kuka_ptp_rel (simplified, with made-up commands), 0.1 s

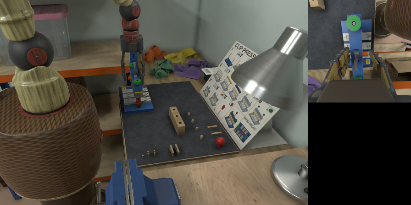R joints -30 -7 35 119 0 34 119, 356 191 102, 0 -1 -100, -100 -4 0, 62. Torso joints 251. Camera 309 -720 551, 13 83 -55, 99 -15 0

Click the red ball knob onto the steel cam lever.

PTP_REL {A1 0.00, A2 -0.41, A3 -0.41, A4 0.08, A5 0.01, A6 0.74, A7 -0.01}
